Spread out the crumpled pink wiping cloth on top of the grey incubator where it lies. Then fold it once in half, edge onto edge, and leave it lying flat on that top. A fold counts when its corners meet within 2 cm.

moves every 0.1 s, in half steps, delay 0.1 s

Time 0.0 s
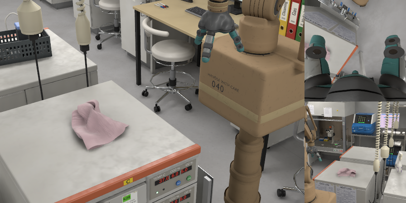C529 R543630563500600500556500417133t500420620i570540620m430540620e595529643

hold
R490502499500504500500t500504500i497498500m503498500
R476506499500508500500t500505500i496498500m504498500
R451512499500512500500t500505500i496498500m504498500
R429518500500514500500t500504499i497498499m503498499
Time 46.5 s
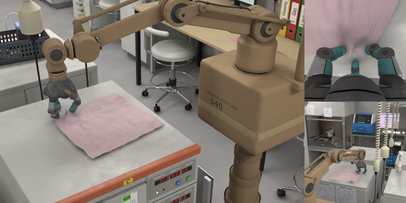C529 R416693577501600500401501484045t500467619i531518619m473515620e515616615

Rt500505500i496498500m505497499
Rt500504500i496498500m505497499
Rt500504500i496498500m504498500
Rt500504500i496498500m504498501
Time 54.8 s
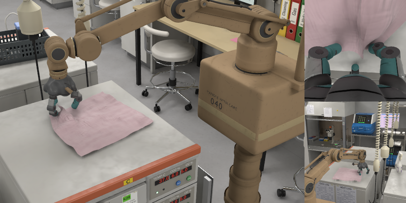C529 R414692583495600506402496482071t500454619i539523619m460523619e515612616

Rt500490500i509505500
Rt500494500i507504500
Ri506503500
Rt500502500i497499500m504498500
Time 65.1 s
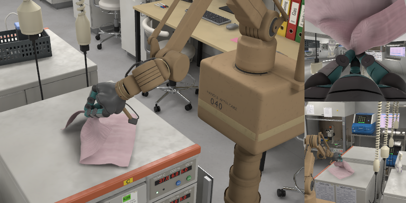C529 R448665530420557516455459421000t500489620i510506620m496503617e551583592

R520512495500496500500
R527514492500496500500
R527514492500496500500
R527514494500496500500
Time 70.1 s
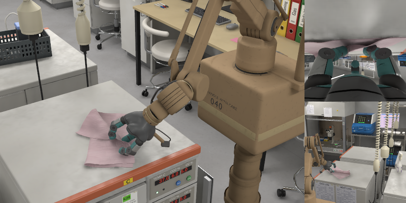C529 R472689523430571506457464417040t500470620i527515619m473515620e555587585

R504498499
R508494499
R512486500
R516480500500500498500t500498500i502501500m498501500
R520474499495504491500t500494500i505503500m495503500
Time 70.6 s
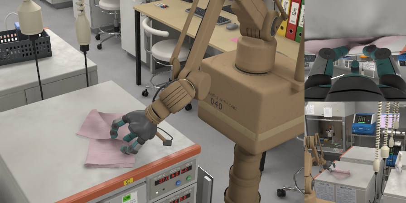C529 R473687522430571506457464417040t500470620i526515619m473515620e556585586

R522468499492508483500t500491500i507504500m493504500
R522460497489510479500t500489500i509505500m491505500
R519454493489512477500t500490500i509505500m491505500
R514448488488514473500m493504500
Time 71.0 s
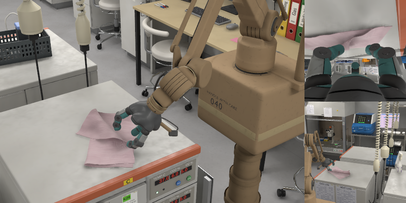C529 R478679521441580505447465423061t500458620i535520619m465520620e559578591

R506446485488514471500
R495448482488516471500
R489450481488518469500
R485450480488518469500
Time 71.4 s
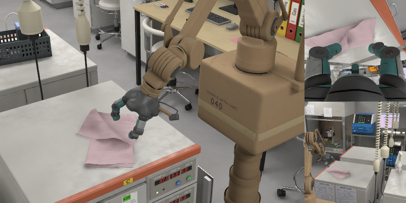C529 R479669518457590504433471431069t500455620i538522619m461522620e559575594

R485454480490518469500
R486458484492518471500
R488464486492518473500
R490470489494516475500
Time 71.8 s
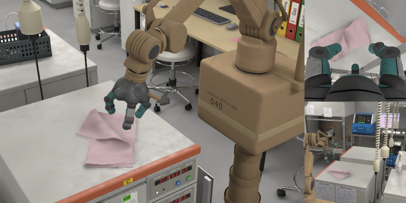C529 R476660514478598502420483443069t500455620i539522619m461523620e554578594

R493476491494514475500
R495482493497514476500
R495488495497514478500
R498494498
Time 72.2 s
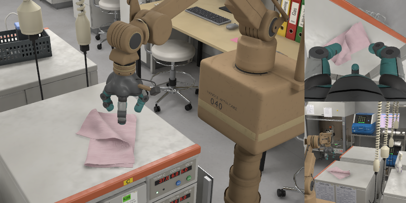C529 R474655512496600501412497453069t500455620i539522619m461523620e549584592

hold
hold
R500498500500500500500
R500500500
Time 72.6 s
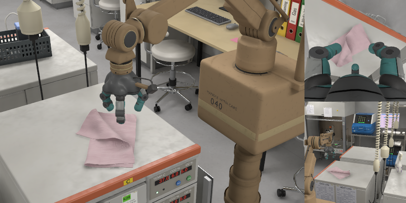C529 R474655512500600500411500455069t500455620i539522619m461523620e547586592

R496510499498500498500t500504500i498499500m503498500
R489524495496498499500t500503499i497498499m504498499
R476546489494496501500t500510497i487492496m514492495
R463568481492494501500t500502500i499499500m502499500
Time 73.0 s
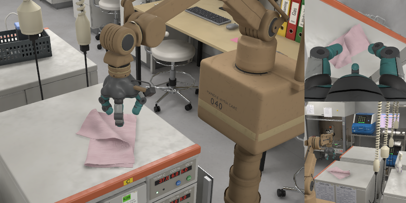C529 R472660511500600497412499453060t500459619i535520618m466520619e545589591

R456580478492494499500t500503500i497498500m504498500
R459582480492494499500t500498502i503502502m496502502
R470578486490494501500t500499501
R483566492490496501500
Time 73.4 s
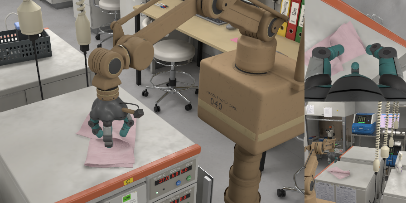C529 R464677507501600491414496450058t500460620i534520619m466519619e538602587

R492556497492496499500
R496554499494496499500
R498552498496496501500
R500544500
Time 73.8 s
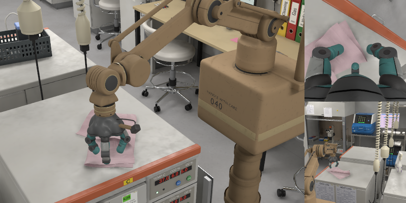C529 R462688506501599487415494448059t500460620i535520619m465520620e536606587

R500528500
R500512500
hold
Rt500498501
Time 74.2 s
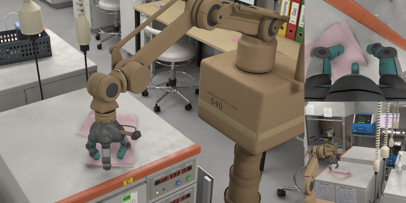C529 R462692506501599487415494447058t500461619i535520619m466520619e535609586

hold
R501508506498506500500t500498501
R505506520496516503500t500497501
R506506529496524503500
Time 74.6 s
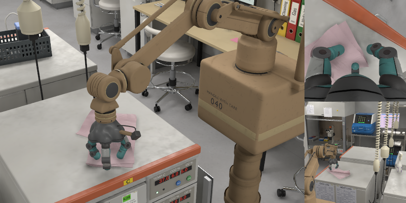C529 R463692507501599487414494450057t500462619i535520619m466520619e536609586

R507506535498526502500m498501501
R508506539498528500500t500495502
R510506541498530500500t500494502m498501501
R510506545500534502500m497501501
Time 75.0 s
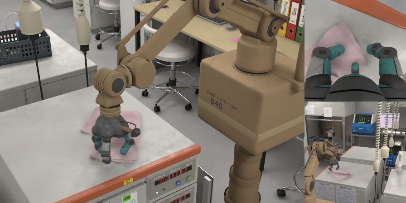C529 R464692514498599485406493467058t500462619i535520619m466520619e537600590

R511506547500536502500t500494502
R511506549500536502500t500494502
R511506551500538500500m498501501
R512508553500538500500m498501501
